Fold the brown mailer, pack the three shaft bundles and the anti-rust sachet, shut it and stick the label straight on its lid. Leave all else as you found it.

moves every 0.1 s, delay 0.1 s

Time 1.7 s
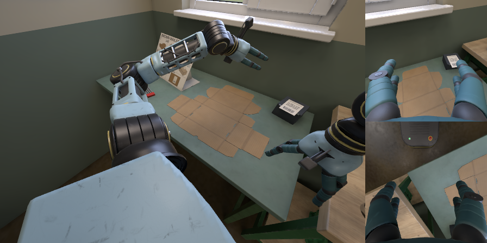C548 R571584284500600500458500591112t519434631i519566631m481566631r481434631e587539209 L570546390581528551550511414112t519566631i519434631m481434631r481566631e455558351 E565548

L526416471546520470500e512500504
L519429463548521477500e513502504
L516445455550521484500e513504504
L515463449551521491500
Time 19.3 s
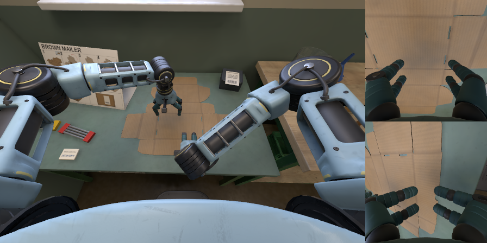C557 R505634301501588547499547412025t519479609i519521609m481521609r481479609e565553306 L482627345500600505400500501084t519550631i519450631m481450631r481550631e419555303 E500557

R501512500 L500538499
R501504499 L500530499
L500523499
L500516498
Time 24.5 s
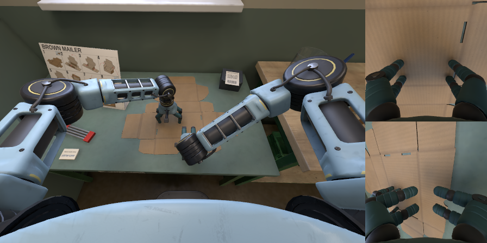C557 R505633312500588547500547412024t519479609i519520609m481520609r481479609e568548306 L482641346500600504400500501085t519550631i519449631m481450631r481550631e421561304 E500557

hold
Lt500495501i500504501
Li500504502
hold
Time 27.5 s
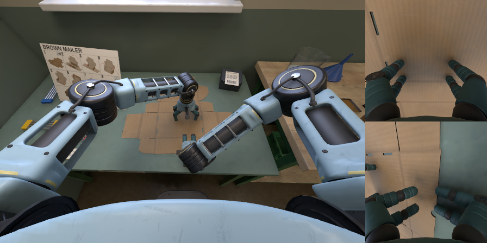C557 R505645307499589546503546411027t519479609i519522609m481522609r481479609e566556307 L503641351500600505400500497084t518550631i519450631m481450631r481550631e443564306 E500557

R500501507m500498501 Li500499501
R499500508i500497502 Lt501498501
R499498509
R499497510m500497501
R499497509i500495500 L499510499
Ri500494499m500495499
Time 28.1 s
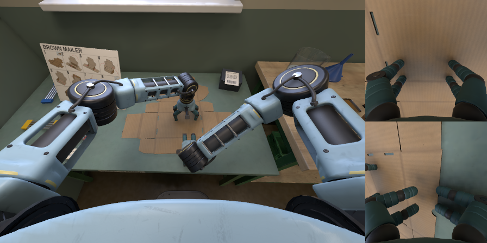C557 R505644307499589546503546411029t519479609i519524611m481524611r481479609e566555307 L502641351500600505400500498085t518550631i519450631m481450631r481550631e443564307 E500557

R500498508i500492498m500494498
R500497508m500492497
Ri500490497
Ri500490496m500491496
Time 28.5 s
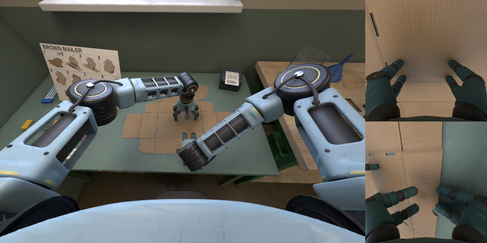C557 R505643308499589546502546411029t519479609i519525612m481524611r481479609e566554307 L502641351500600505400500498085t518551631i519449631m481450631r481550631e443564306 E500557

R499498507i500489495
R499496507m500490495
R499496508i500489494m500490495 Li500501501
Ri500489494m500490495
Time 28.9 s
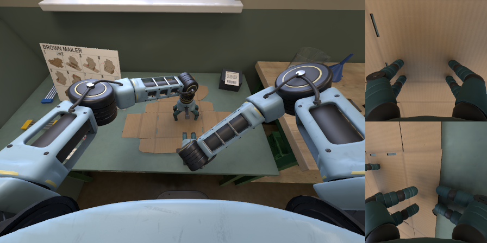C557 R505642308499589546503546411028t519479609i519523611m481523610r481479609e566554307 L502641351500600505400500498085t518551631i519449631m481450631r481550631e443564306 E500557

R499498508i500489495 Lt501497501
R500498503i500498499m500498499
R500496500i500505502m500504502 Li500502501
Ri500506503m500506503
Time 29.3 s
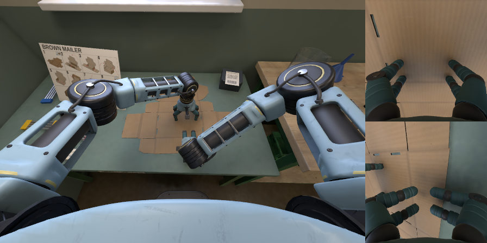C557 R505641309499588547502547412019t519479609i519514606m481515606r481479609e567553306 L503641350500600504400500498086t519551631i519449631m481450631r481550631e443564306 E500557

R500498500i500505502
R500497501
R500497501
R500497501 Li500503500
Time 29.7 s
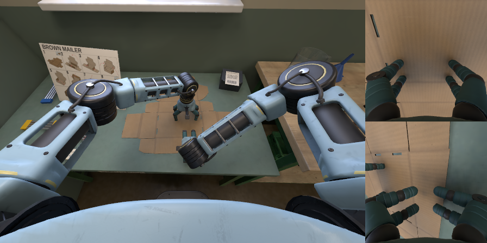C557 R505640309499588547502547412025t519479609i519520608m481520609r481479609e567553306 L503641350500600504400500498086t519551631i519449631m481450631r481550631e443564306 E500557

R500498501
R500497501
R500497501 Lt501496501
Li500504501
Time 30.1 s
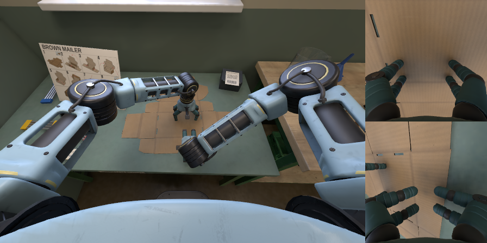C557 R505639310499588547502547412025t519479609i519520609m481520609r481479609e567552306 L502641350499600504400499498086t519551631i519449630m481450631r481550631e443564305 E500557

R500498500
R500497501
R500497501
hold
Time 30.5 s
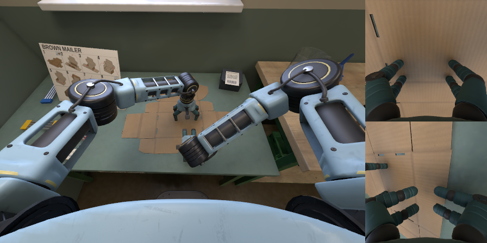C557 R505639310499588547502547412025t519479609i519520609m481520609r481479609e568552306 L502641350499600504400499498086t519551631i519449630m481450631r481550631e443564306 E500557

R500498501 Lt501495500i500505502
R500497501
R500497501
R500498501
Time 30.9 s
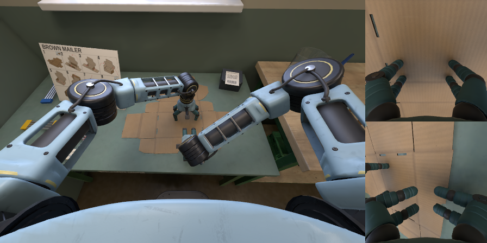C557 R506638310499588547502547412025t519479609i519520609m481520609r481479609e568551306 L503641350500600504400500498086t519550630i519448631m481450631r481550631e443564306 E500557

R500497502 Lt500495501i500506502
R500493504
R499489507 Lt500495502i500507502
R499485510e503487499
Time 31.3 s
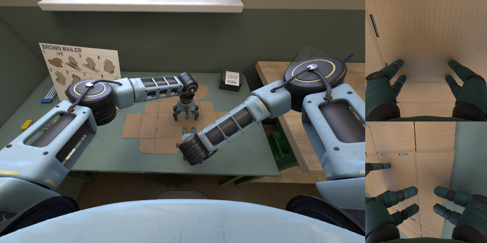C557 R505636311499588547502547412025t519479609i519520609m481520609r481479609e569550306 L503641350500600504400500498086t518550630i519449631m481450631r481550631e443564306 E500557

R500487510 Lt501495502
R500491507 Li500507501
hold
hold
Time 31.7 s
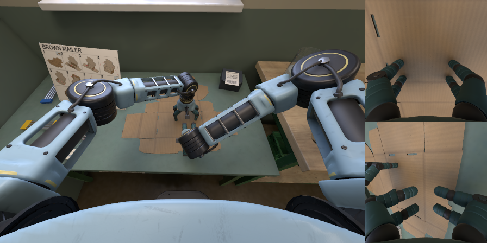C557 R505632314499588547502547412025t519479609i519520609m481520609r481479609e570547306 L503641350500600504400500498085t518551631i519449631m481450631r481550631e443564306 E500557

Lt501494501i500507501
R500500500
R500500497
R500498481
R500498466 L499511498t501493501
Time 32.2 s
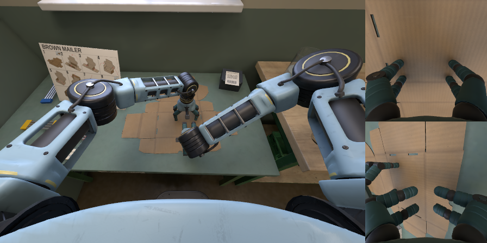C557 R505632311499588547502547412025t519479609i519520609m481520609r481479609e570547306 L503641350500600504400500498086t519551631i519449631m481450631r481550631e443564306 E500557

R500509467 L499512498i500508501
R501522480e487515503
R501531493
R501532499
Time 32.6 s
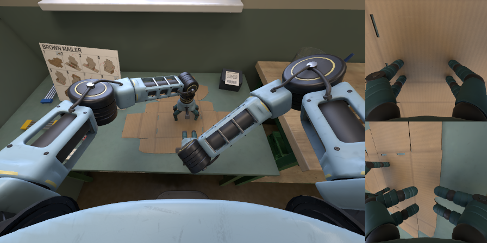C557 R505637305499588547502548412025t519479609i519520609m481520609r481479609e566551307 L503641351500600504400500498086t519551631i519449631m481450631r481550631e444564306 E500557

R500526501 Li500509501
R500520501 L499512497
R500512501
R500507501
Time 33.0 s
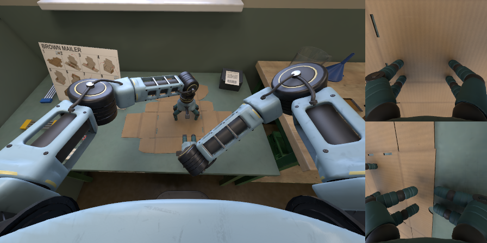C557 R505644305499588547502547412025t519479609i519520609m481520609r481479609e564555306 L503640351499600504400499498086t519551631i519449631m481450631r481550631e443563306 E500557

R500502504
R500501507 Lt501492500
R500501510i500501501 Li500510502
R499501510m500501501
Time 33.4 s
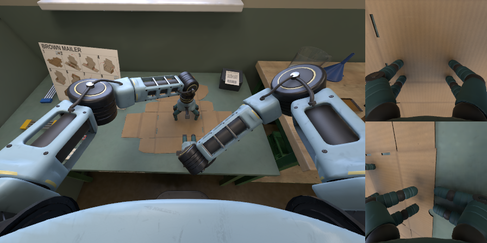C557 R505644306499588547502547412025t519479609i519520608m481520608r481479609e565555307 L503640351500600504400500498086t519551630i519449630m481450631r481550631e443563306 E500557

R500500508 Lt501492501
R500501507 Li500511502
Ri500499501 Lt501492502
Rm500499501
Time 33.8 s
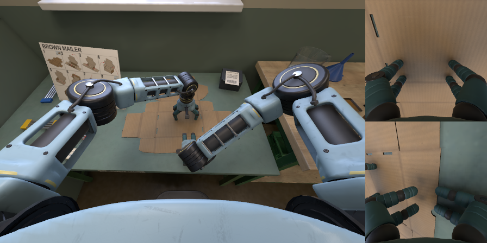C557 R505644308499588547503547412027t519479609i519522609m481522609r481479609e565555307 L502640351500600505400500498086t519550630i519449631m481450631r481550631e443564306 E500557

Ri500498501 Li500512502
Rm500498501
R500501506i500497502
R500500508
R500499509m500497501 Lt501491502i500512502
R500497509i500496501
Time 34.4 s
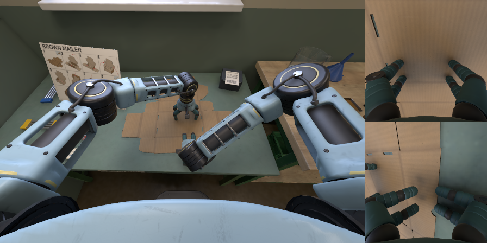C557 R505644308499589546503546411028t519479609i519523610m481523610r481479609e566554307 L502640351500600505400500498085t519551631i519449631m481450631r481550631e443564306 E500557

Ri500495500m500495500
Ri500493499m500494499 Li500513502
R500499508i500492498m500492498
R500497509i500491497m500491497 L499513498
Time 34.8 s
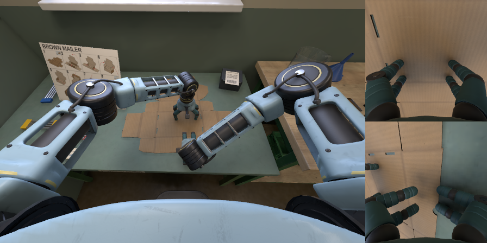C557 R505643308499589546502546411030t519479609i519525612m481525612r481479609e566554307 L502640351500600505400500498085t518550631i519449631m481450631r481550631e443564307 E500557

Ri500490496m500490496
Ri500489495
R500498509i500488495m500489495
R500497510i500488494m500488494
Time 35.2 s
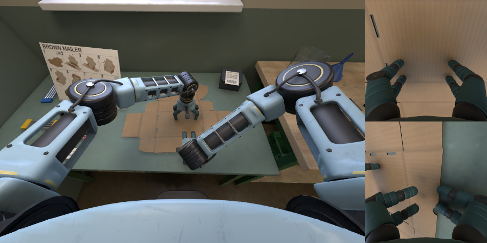C557 R505642308499589546503546411029t519479609i519525612m481525612r481479609e566553307 L502640352500600505400500498085t518550631i519449631m481450631r481550631e443564307 E500557

R500497510i500487494m500488494 Lt501491501i500514501
Ri500487494m500488494
R499499508i500490495
R500498502i500503501m500502501 Li500511501
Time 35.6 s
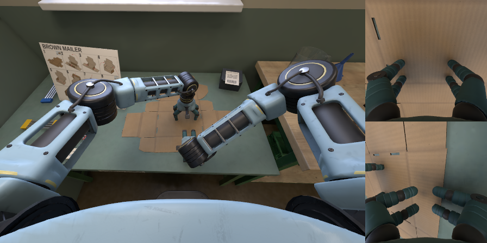C557 R505641310499588547502547412018t519479609i519514606m481514606r481479609e567552307 L503640351500600504400500498082t519549631i519452631m481450631r481550631e443563306 E500557

R500496501i500507503m500506503
Ri500507503m500507503
Lt500493501i500510501
R499498501
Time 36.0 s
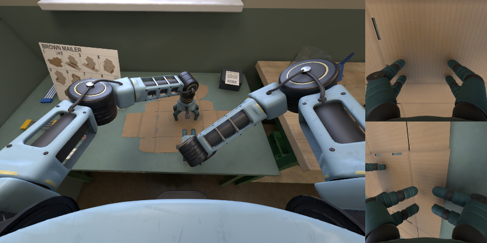C557 R505640311499588547502547412024t519479609i519519609m481520609r481479609e567552307 L503640351500600504400500498082t519549631i519451631m481450631r481550631e443564306 E500557

R499497501
hold
R500498501 Li500509502
R500497502 Lt500494501
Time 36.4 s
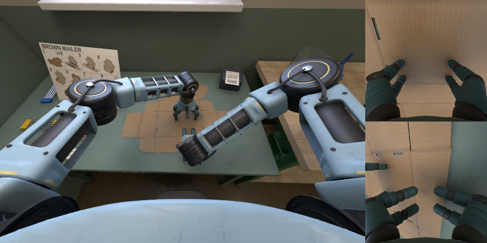C557 R505639311499588547502547412025t519479609i519520609m481520609r481479609e567551307 L503640351500600504400500498082t519549631i519451631m481450631r481550631e443563306 E500557

hold
Li500509502
R500499501 Li500508502
R500497501e499496500
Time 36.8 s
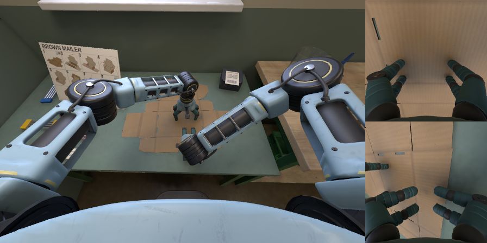C557 R505638311499588547502547412025t519479609i519520609m481520609r481479609e568551307 L503640351500600504400500498082t519549631i519451631m481450631r481550631e443564306 E500557

R500497502e499494500 Lt500495501
Li500507501
R501499501
R500498501
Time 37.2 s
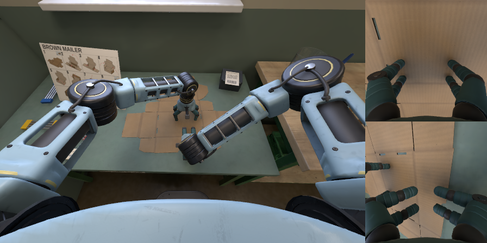C557 R505638312499588547502547412025t519479609i519520609m481520609r481479609e567550307 L503641351500600504400500498082t519549631i519451631m481450631r481550631e444564306 E500557

R500497502
Lt501496501i500506501
R500497502
R500494504
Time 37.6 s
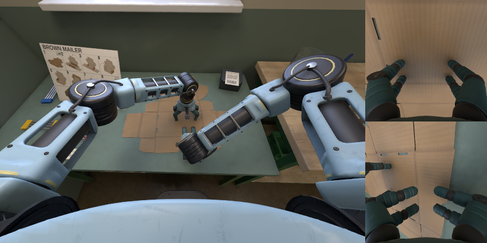C557 R505637312499588547502547412025t519479609i519520609m481520609r481479609e568549307 L503641351500600504400500498082t519549631i519451631m481450631r481550631e444564306 E500557

R500489507 Lt500496501i500505501
R500486510
R499486510
Li500504502
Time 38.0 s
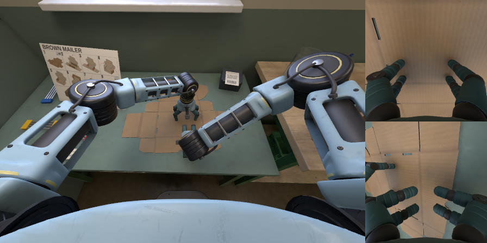C557 R505634314499588547502547412025t519479609i519520609m481520609r481479609e569547306 L503641351500600504400500498082t519549631i519451631m481450631r481550631e444564306 E500557

R500496504
Lt500497501
Li500503501
Li500503501
